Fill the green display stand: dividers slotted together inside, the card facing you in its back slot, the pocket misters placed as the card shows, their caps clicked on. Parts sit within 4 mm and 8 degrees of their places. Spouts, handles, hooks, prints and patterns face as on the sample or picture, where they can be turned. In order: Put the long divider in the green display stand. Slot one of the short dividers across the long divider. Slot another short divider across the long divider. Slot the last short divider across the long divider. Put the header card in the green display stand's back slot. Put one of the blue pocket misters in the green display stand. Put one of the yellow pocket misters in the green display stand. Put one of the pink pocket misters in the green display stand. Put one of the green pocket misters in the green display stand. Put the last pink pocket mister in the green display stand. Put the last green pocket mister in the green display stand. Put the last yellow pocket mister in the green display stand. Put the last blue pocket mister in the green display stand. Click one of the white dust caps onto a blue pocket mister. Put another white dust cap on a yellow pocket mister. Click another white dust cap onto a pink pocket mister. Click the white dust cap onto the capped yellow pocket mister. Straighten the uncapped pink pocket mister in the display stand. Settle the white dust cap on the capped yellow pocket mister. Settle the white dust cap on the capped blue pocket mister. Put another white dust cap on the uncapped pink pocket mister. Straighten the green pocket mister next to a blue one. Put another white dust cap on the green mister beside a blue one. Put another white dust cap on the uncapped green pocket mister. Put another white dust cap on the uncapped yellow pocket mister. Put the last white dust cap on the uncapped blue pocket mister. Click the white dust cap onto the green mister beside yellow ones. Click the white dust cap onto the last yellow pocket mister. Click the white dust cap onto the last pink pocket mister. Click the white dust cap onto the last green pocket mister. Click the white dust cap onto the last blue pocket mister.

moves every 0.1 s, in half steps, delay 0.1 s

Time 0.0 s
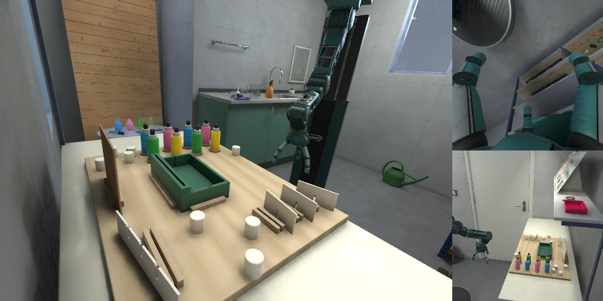C521 R585592465500600500444500417148t500416653i573542653m427542653e609509500

hold
R498500500500510500500t500506500i495497500m505497500
R492500499498526502500t500512500i490494500m510494500
R483496497496540503500t500511500i490494500m510494500
R477492498494550503500t500509500i491495500m509495500
R469488497494554503500t500506500i491495500m509495500
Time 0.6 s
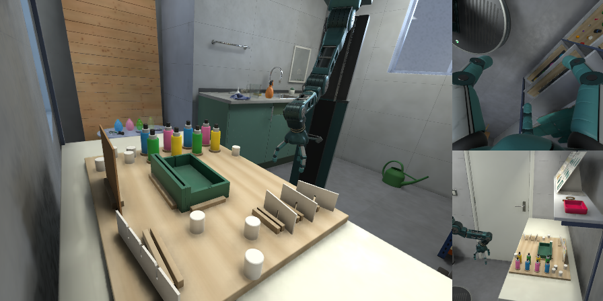C521 R582591464498600498423497436126t500429653i561536653m439535653e607509502

R464484500496556501500t500505500i491495500m509495500
R457478499496556501500t500505500i491495500m509495500
R453476499496556501500t500507500i491495500m509495500
R451474500496556501500t500508500i491495500m509495500
R449470500496556501500t500508500i490494500m510494500
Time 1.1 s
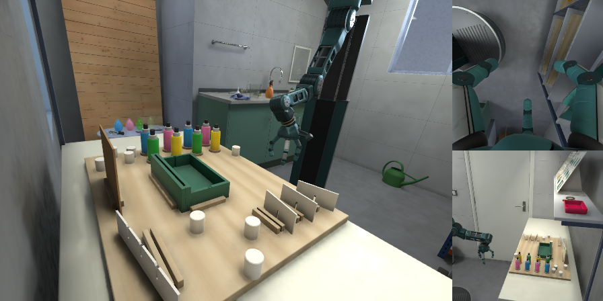C521 R570586464495600496401495485098t500439653i548528653m452528653e602509507

R447468500496556501500t500508500i490494500m510494500
R445466501498556502500t500508500i490494500m510494500
R443464499498556502500t500508500i490494500m510494500
R443462499496556501500t500509500i489494500m511494500
R443462501496556501500t500512500i489494500m511494500
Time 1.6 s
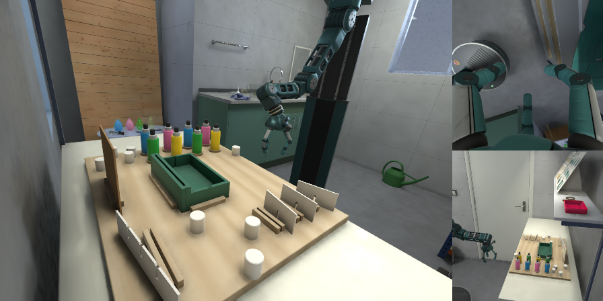C521 R556577464493600497406494533071t500450653i535520653m465520653e597508509

R443462501496556503500t500512500i489493500m511493500
R441460499496556503500t500513500i489493500m511493500
R441458499496556503500t500513499i490494499m510494499
R443458499496556503500t500513499i494497499m506497499
R443460499496558503500t500513500i496498500m504498500
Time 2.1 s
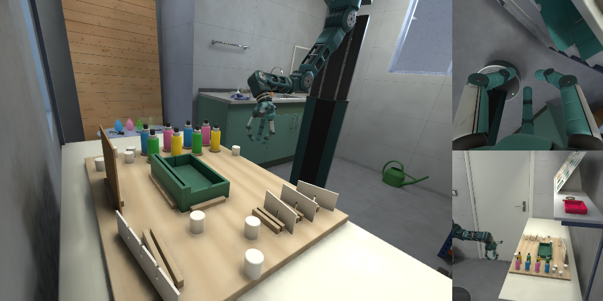C521 R540566464490599498436495577033t500469653i519511653m481511653e592506512

R443460497496558503500t500504498i493496497m507496497
R443458499496556503500t500516492i477486486m523486486
R445458501495556505500t500503500i501500500m499500500
R445458501495556505500t500511496i489494494m511494494
R448460502495556505500t500493504i510506505m490506505
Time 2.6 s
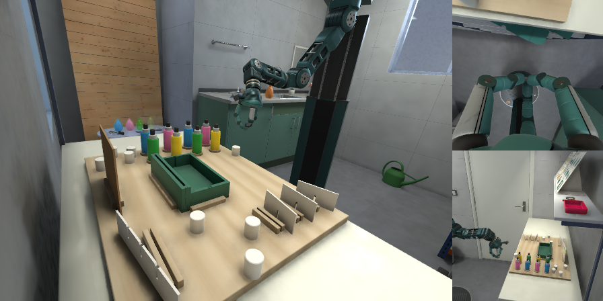C521 R524555464487599501486498599007t500484649i509505648m491505648e588503512

R448460506495556505500t500499501i501500501m499500501
R449460510493556505500t500494504i509505505m491505505
R451458512493556505500
R454458517493556505500i505503502m495503502
R453458524493556505500
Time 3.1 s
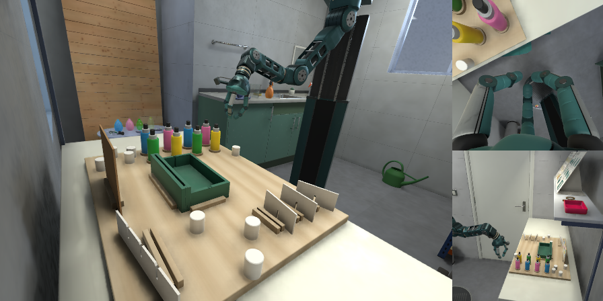C521 R509542467484599502543505590021t500480652i516509652m484509652e583499511

R456460531493554505500
R457462537491554506500
R463468536493548505500
R474474530494534503500
R487486518496520503500
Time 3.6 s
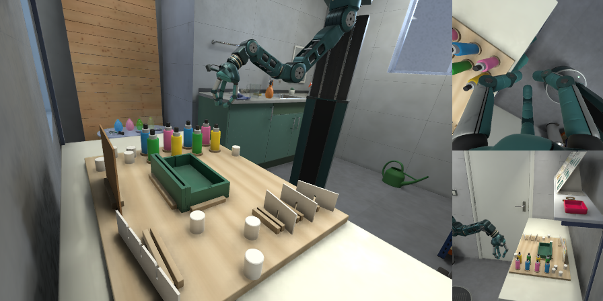C521 R499533475481598503576513563022t500480653i517510653m483510653e581498512

R495496507
hold
hold
hold
hold
B502500503
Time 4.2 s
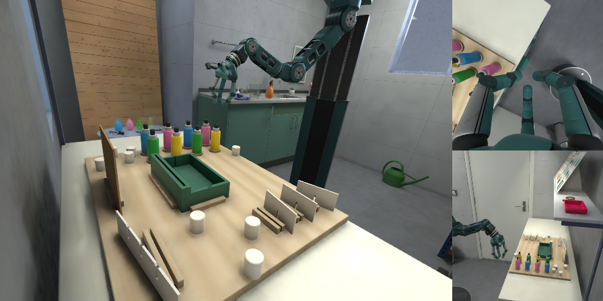C521 R498532477480598503580514559022t500480653i517510653m483510653e580497512

B508500512
R500500500 B516500526
R499502494 B524501538
B531501549
R500504490 B537502557
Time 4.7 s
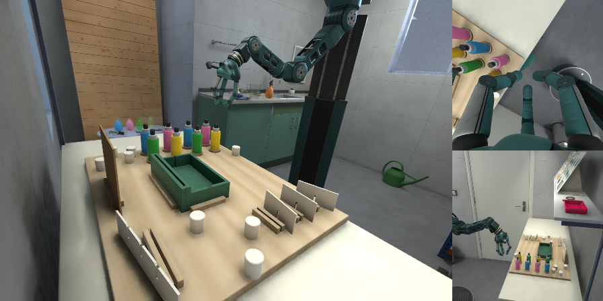C521 R501531458480598501574514566022t500480653i517510653m483510653e580497497

B542502565
B545503571
B547503575
B549504576
B549504575
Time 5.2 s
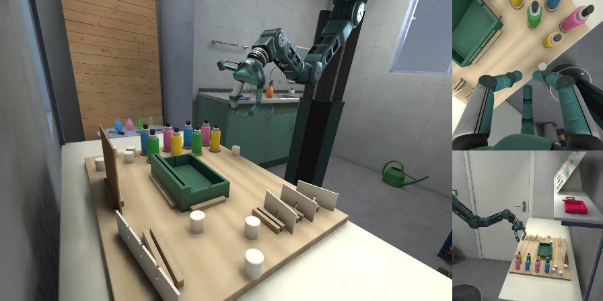C521 R520532402480598496554514583022t500480653i517510653m483510653e587497459

B547503572
B544503566
B539503561
B534502552
B528502541
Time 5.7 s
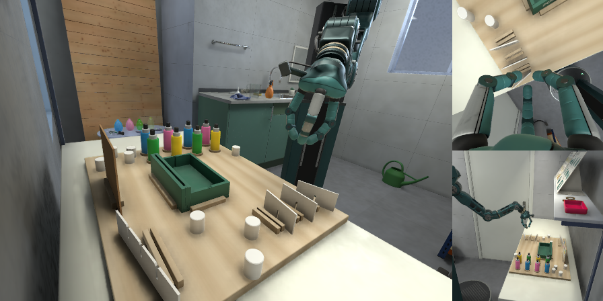C521 R550532355482598492533514593022t500480653i517510653m483510653e599497431

B521501531
B512501519
R497498505 B506501507
R495496507 B506501496
B515500485
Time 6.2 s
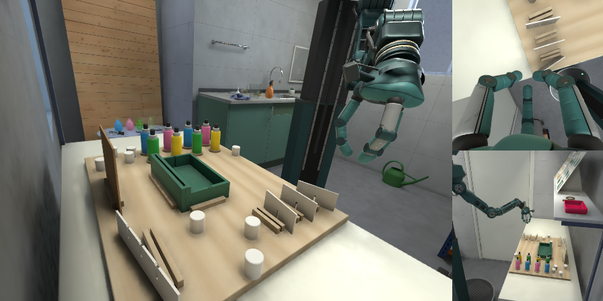C521 R566532338483598490523514596022t500480653i517510653m483510653e606497418

B527500473
R499506492 B538499462
B547498451
R497506492 B554498444
R496502499 B560497439
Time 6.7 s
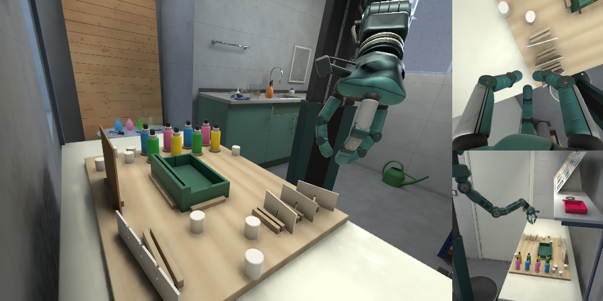C521 R547532329481598492535514593022t500480653i517510653m483510653e596497401

B563496434
B565496432
B565496435
B563496437
B558496442
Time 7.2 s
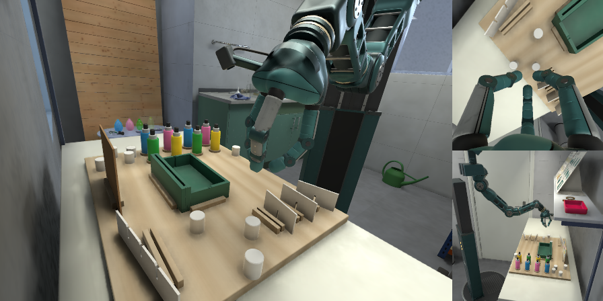C521 R510532319480598497556514581022t500480653i517510653m483510653e575497376

B552497449
B544497458
B534498467
B523498478
R505496503 B512499489
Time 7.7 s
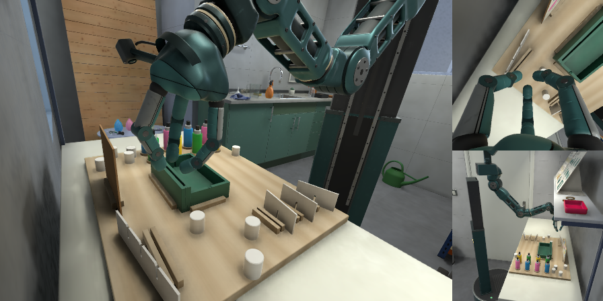C521 R482532317480598500569514571022t500480653i517510653m483510653e558497364

R506496501
hold
hold
hold
hold
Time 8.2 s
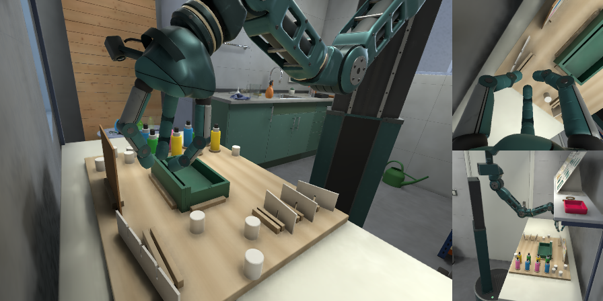C521 R482532317480598500570514570022t500480653i517510653m483510653e558497363

hold
hold
hold
R502512488498500498500
R501528469495500497500
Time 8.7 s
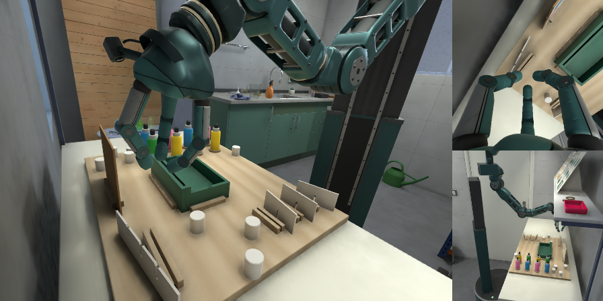C521 R481532316480598500570514570022t500480653i517510653m483510653e558497363

R500546451493498495500
R499558441491498491500
R500570451490500489500
R501572465491500491500
R501564482493498495500
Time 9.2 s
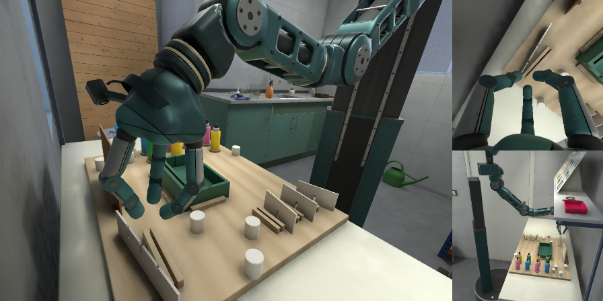C521 R482545305487599494571513570022t500480653i517510653m483510653e555492359

R501546494495498497500
R500524500496500499500
hold
hold
R500500500
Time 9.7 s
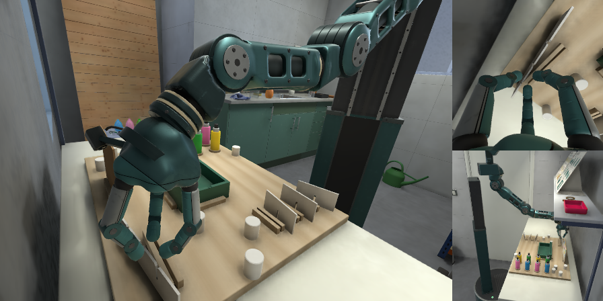C521 R482556302490599490570514570022t500480653i517510653m483510653e553489358

hold
hold
R498510500
R498522500
R498524502
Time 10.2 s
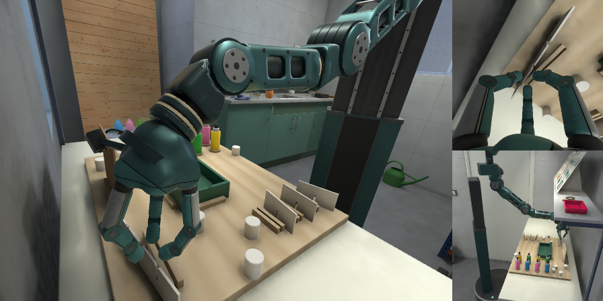C521 R482558302490599490570514569022t500480653i517510653m483510653e552488357

R500522500
R500514500
hold
hold
hold
Rt500505500i496497500m504497500
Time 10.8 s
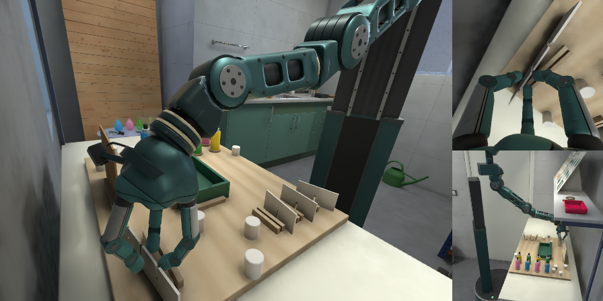C521 R481561302490599490570514570022t500480653i517510653m483510653e551486357

R500502500
Rt500505500i495497500m505497500
Rt500505500i495497500m505497500
Rt500505500i495497500m505497500
Rt500505500i495497500m505497500
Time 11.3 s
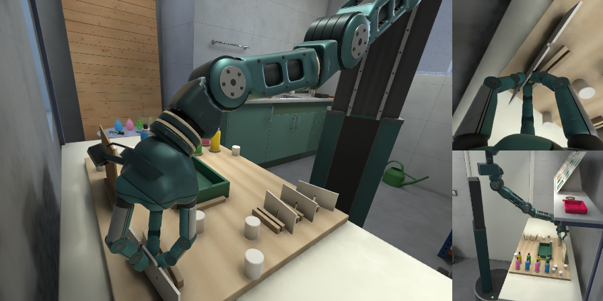C521 R481562302490599490570514570009t500487653i511506653m489506653e551486356

Rt500501500i495497500m505497500
Rt500500499i494497499m506497499
Rt500517491i481489486m519489486
R502498500t500531479i466480467m534481467
R500482500t500540468i459476449m541476449
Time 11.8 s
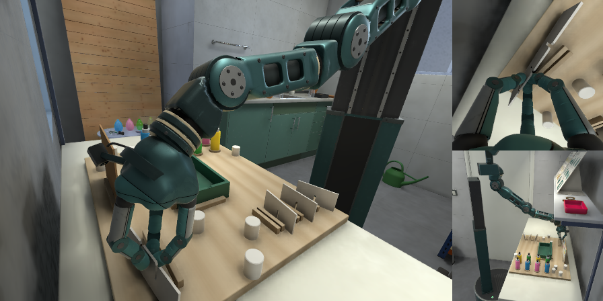C521 R481562302490599490570514570000t500490652i506503652m495503652e551487357

R500464502t500538469i460477451m540477451
R501452522500502498500i460477452m540477452
R505448544502504498500
R507454568501506496500
R508462586501506496500
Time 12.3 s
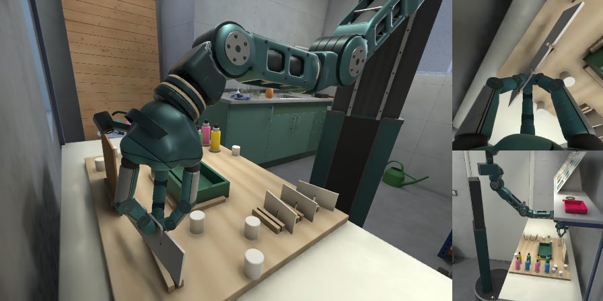C521 R482550311491599491572513568000t500490652i505503651m495503651e556496364

R507470594499506496500
R507476596501506494500
R507478596501506494500
R507478594501508494500
R507482596501508494500
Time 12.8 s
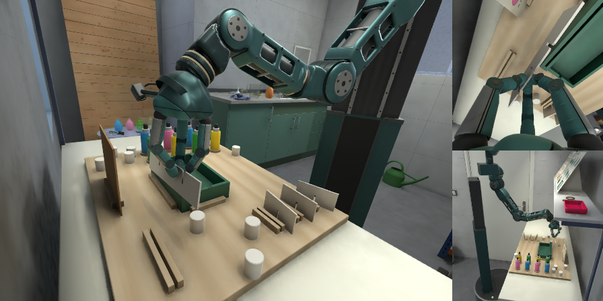C521 R485543337495599491577510563000t500490652i505503651m495503651e561505377

R507486596501506494500
R507494596503506493500
R507504592503506495500
R505522568501504496500
R505536544
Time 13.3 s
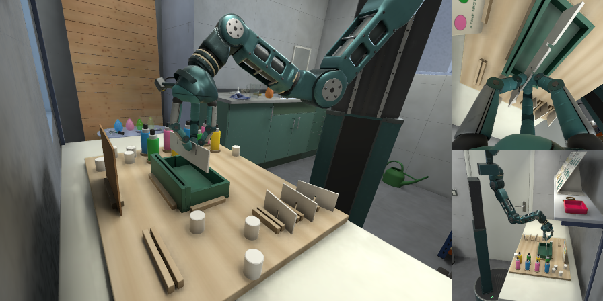C521 R487542360498600492581506559000t500490652i505503651m495503651e562508386

R503532520502502498500
R501522506
R500512500
hold
hold
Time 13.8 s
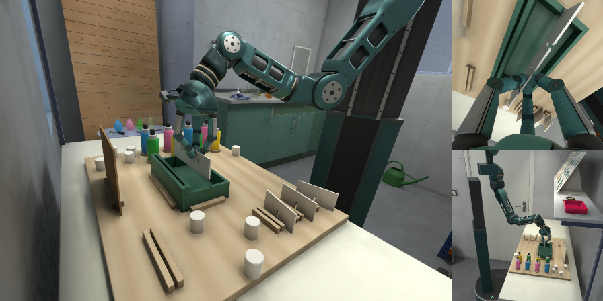C521 R488548364500600493581504558000t500490652i505503651m495503651e565509389

hold
R498504498504500497500
R498508498507500493500
R498510498
R498510498502498498500
R500512500
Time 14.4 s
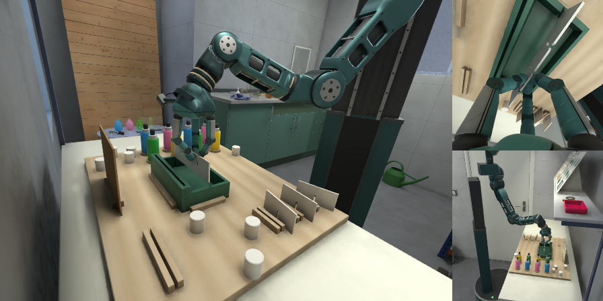C521 R487550364504600496581499558000t500490652i505503651m495503651e563508388

R500512502500500500500
R500518502
R500522500502500502500
R502528498507500505500
R503532495507500507500
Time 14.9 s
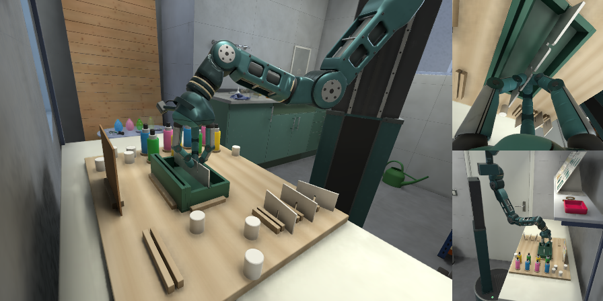C521 R487555364503600497581499558000t500490652i505503651m495503651e563508388

R501528496505500505500
R502520498
R500510500
hold
hold
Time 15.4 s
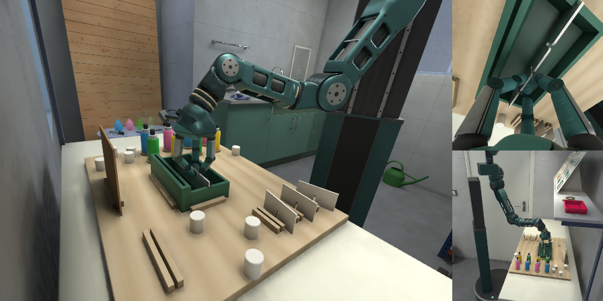C521 R487560364500600501581500558000t500490652i505503651m495503651e566510387

R500502500t500530479i467481467m533481467
R500500500t500511494i487492491m513492491
Rt500499500i501500500m499500500
Rt500499500
Rt500499500i501501500m499501500
R500498498t500499499i501501499m499501499
R500480500t500495499i506503499m494503499
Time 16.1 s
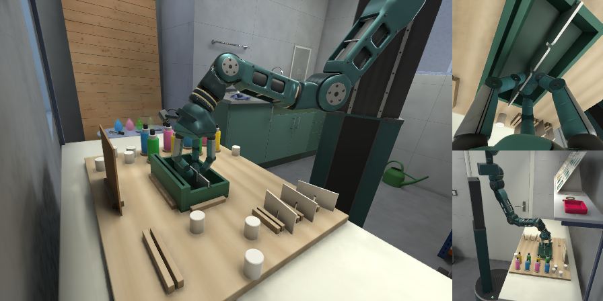C521 R487560364500600501581500558003t500487653i507504652m493504652e566510387

R500456500t500492499i509505500m491505500
R500428500t500493500i509505501m491505501
R500412500t500498500i505503501m495503501
R500424500t500501501
R500448500
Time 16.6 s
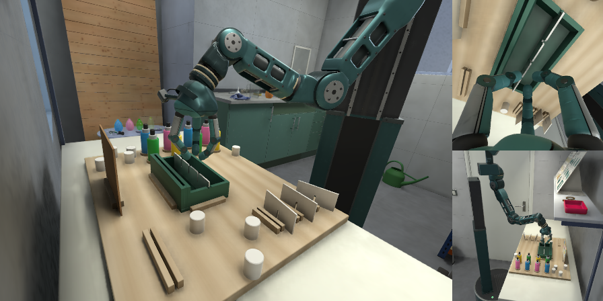C521 R487546364499600500581500558022t500479652i516509652m484509652e563508387

R500474500
R500492500
hold
hold
B499500500
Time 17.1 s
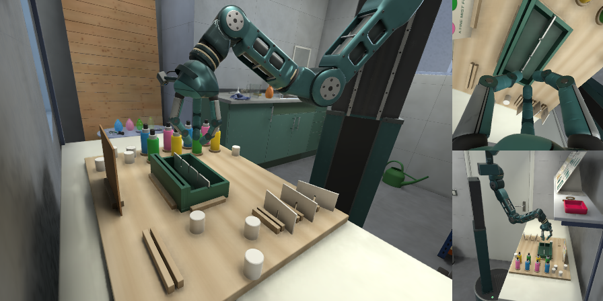C521 R487539364500600501581500558021t500481653i516509652m484509652e561507386

B496500502
B489500505
B480500507
R503496504500500500500 B472500506
B465500506
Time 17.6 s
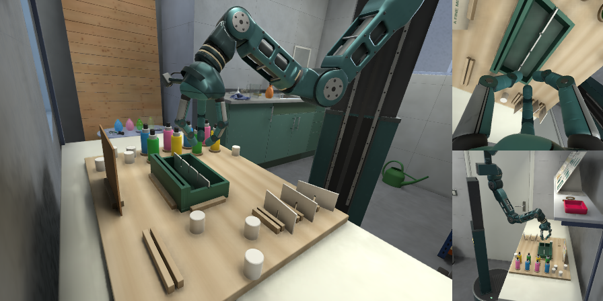C521 R492539364500600501579499561021t500481653i516509652m484509652e564507389

B458500509
B452500513
B447500517
B442500520
R502500502 B437500523
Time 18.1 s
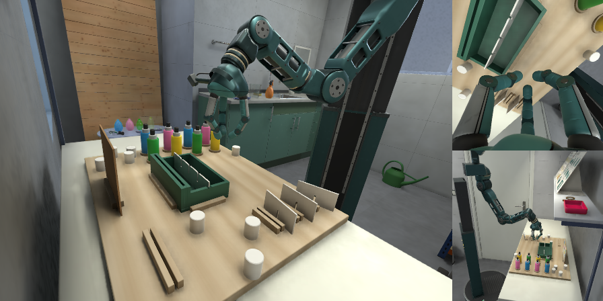C521 R505539379500600501574499567021t500481653i516509652m484509652e575507407

B434500526
B432500529
B431500530
B430500532
R500500498 B431499533
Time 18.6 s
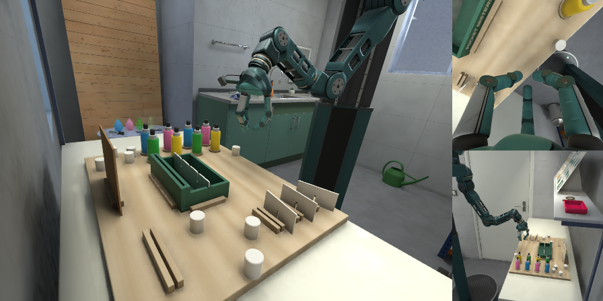C521 R526539405500600501566499575021t500481653i516509652m484509652e592507443

B433499533
B435499531
B437499530
B442499528
B447500525
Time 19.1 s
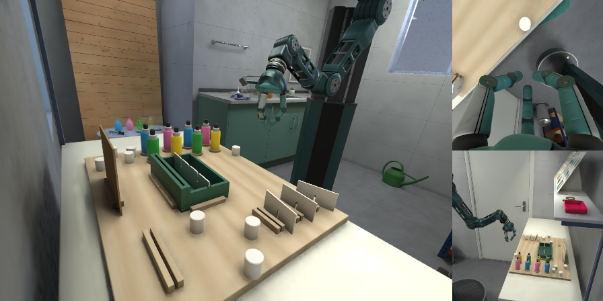C521 R540538425500600501558500582021t500481653i516509652m484509652e602507468

B452500522
B459500521
B466500518
R498502498 B473500514
B481500510
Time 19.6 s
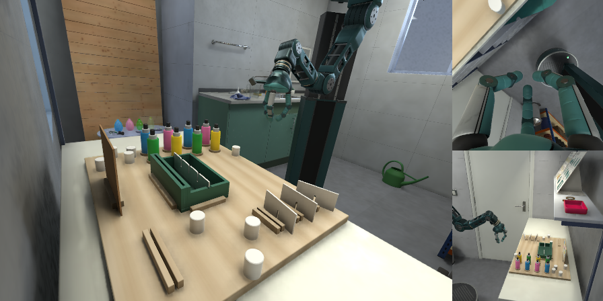C521 R549538441500600501552500586021t500481653i516509652m484509652e607507489

B489500506
B497500501
B503500494
B508500486
B513500477
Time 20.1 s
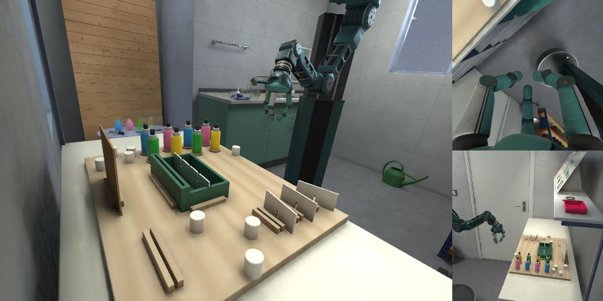C521 R549539444500600501552500586021t500481653i516509652m484509652e608507493

B518500469
B523499461
B527499454
R498502498 B531499449
B535498443
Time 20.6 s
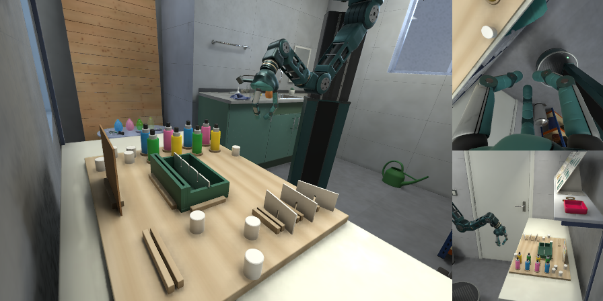C521 R534539447500600501564500577021t500481653i516509652m484509652e599507486

B538498437
R498500500 B541497432
B544497428
B546497425
B548496423
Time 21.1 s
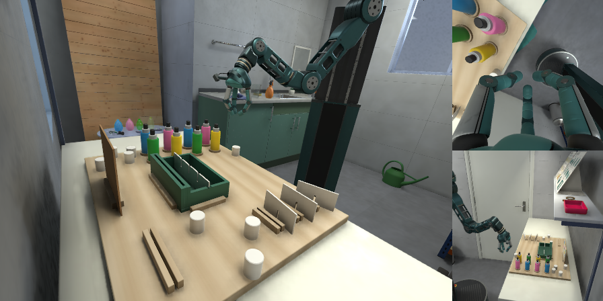C521 R509538457500600501582500558021t500481653i516509652m484509652e583507478

B550496419
R498500502500502500500 B550496419
B550496419
B550496419
B550496420
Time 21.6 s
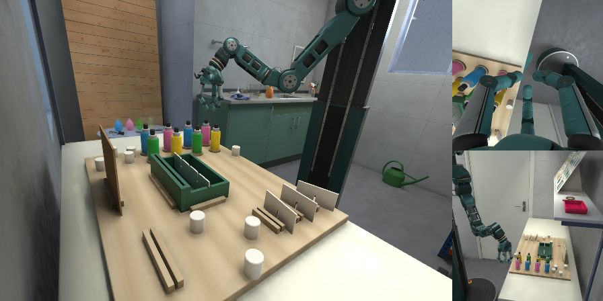C521 R487538475500600501595499532021t500481653i516509652m484509652e566507475

R500502500 B549496422
B547496425
R500500500 B544496429
B542497434
B539497439
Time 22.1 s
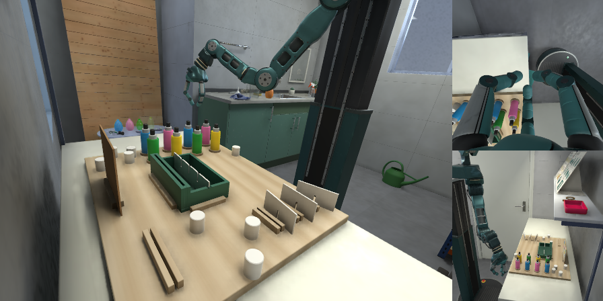C521 R468539501501600501600499500021t500481653i516509652m484509652e542507477

B536497443
B532497449
R500500500 B527498458
B523498465
R502498500 B519498471
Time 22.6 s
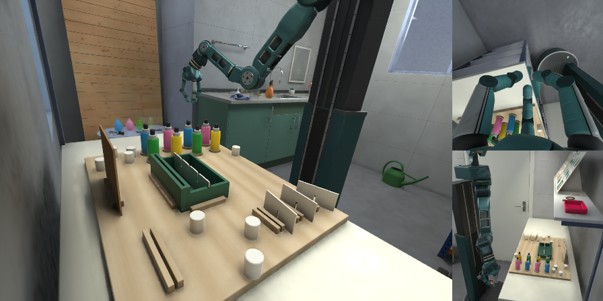C521 R462539518501600500598499482021t500481653i516509652m484509652e531507481

B514499478
R502498498500498500500 B509499486
B504499492
hold
hold
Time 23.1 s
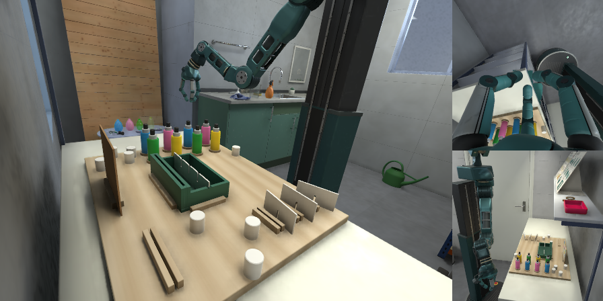C521 R460539523501600500597499477021t500481653i516509652m484509652e525507483

R502500500
hold
hold
hold
hold
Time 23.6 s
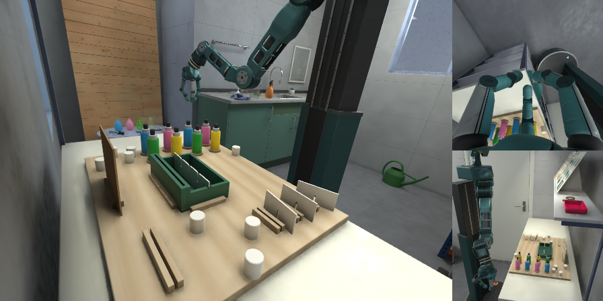C521 R460539524501600500597499477021t500481653i516509652m484509652e526507483

hold
R503482493500496500500 B500500500
R507466481500490500500
R519462452500480500500
R530470424500474498500
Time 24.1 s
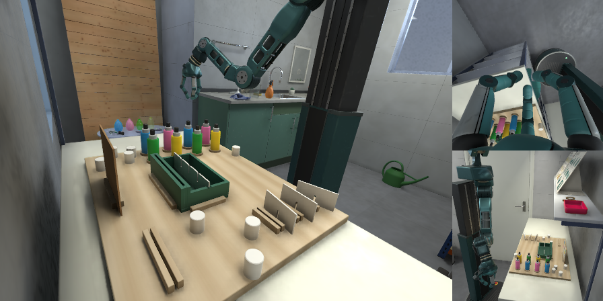C521 R462534521501600501598500482021t500481653i516509652m484509652e525507483

R538482409500470498500
R539494403500466498500
R539504403500464498500
R539508403498462498500
R539510403498460498500
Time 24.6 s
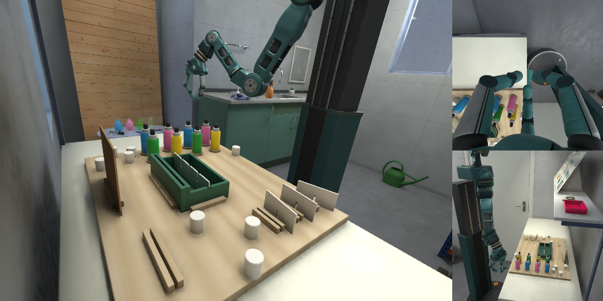C521 R473531493501600501599499517021t500481653i516509652m484509652e535515470

R539510405498458498500
R539510403498458498500
R539510403498456498500
R539510403499454496500
R539510405497454496500
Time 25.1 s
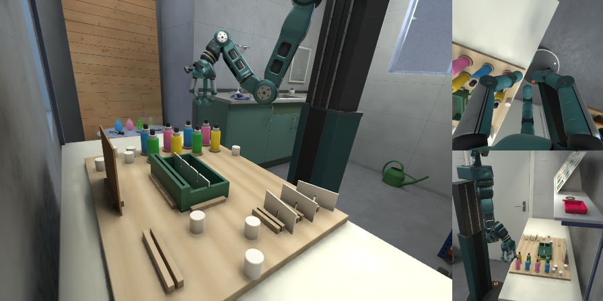C521 R482534469502600502586498552021t500481653i516509652m484509652e543518462

R537508405498454498500
R537508405498452498500
R539510403497452496500
R539510403497452496500
R537508403498450498500
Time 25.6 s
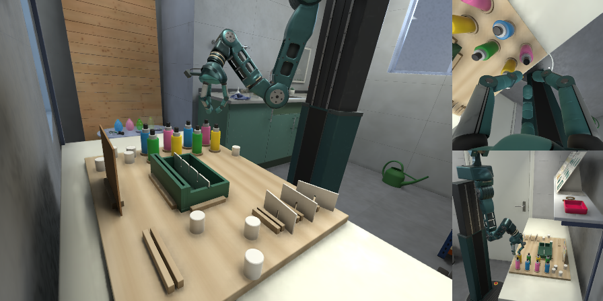C521 R494536440503600503550496586021t500481653i516509652m484509652e552520454

R537508403496450499500
R539510403495452497500
R537510405497452496500
R537510403497452496500
R537510401495452497500
